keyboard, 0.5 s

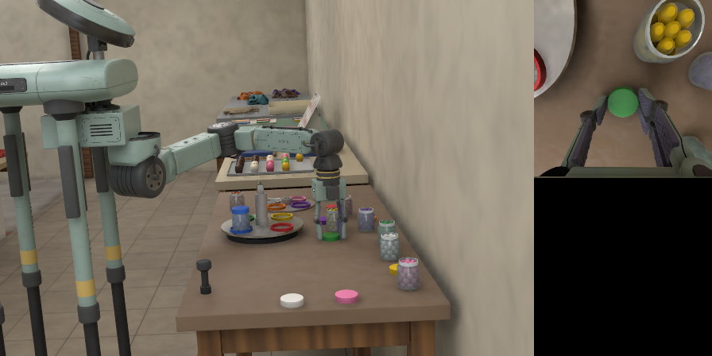R 146 518 1772, 0 100 0, 98 0 19, 48. Base. Camera 539, -1 20 98, 100 5 0

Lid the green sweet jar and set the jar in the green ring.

> d7 r21 s4 x10
